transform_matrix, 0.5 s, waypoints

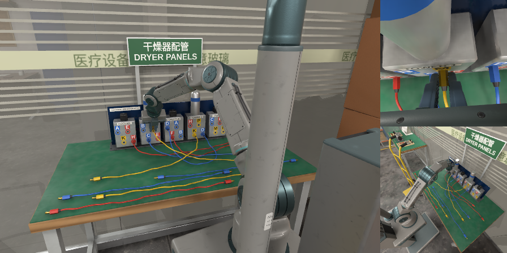R 762 103 106, 50 -7 -86, -14 -99 0, 14. Camera -305 373 535, 85 -38 -36, -40 -91 1
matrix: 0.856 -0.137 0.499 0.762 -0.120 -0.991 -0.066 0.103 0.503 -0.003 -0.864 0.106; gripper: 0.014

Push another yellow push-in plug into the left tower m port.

matrix: 0.854 -0.138 0.501 0.760 -0.120 -0.990 -0.068 0.103 0.505 -0.002 -0.863 0.105; gripper: 0.029
